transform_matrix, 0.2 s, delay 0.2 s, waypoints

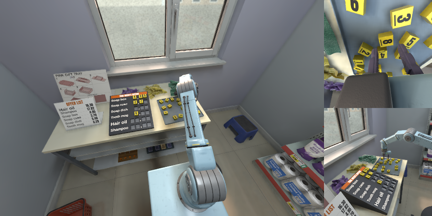R 721 -183 64, 0 0 -100, -90 -45 0, 41. Camera 19 168 732, 67 -14 -73, -21 -98 0
matrix: 0.446 -0.895 0.001 0.721 -0.895 -0.446 0.001 -0.183 0.000 -0.002 -1.000 0.064; gripper: 0.041

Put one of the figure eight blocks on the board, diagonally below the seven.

matrix: 0.445 -0.896 0.003 0.721 -0.896 -0.445 -0.001 -0.185 0.002 -0.002 -1.000 0.051
